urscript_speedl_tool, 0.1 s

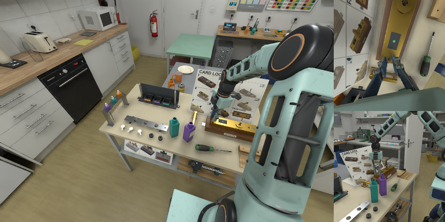R 287 588 497, 1 100 0, 20 0 -98, 19. Base. Camera 681, 0 73 68, 100 0 0

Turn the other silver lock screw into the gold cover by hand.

speedl(in_tool([0.000, 0.000, 0.000, 0.02, -0.02, -2.22]), a=5)
rq_move(220)
set_base([0.000, 0.000, 0.00])
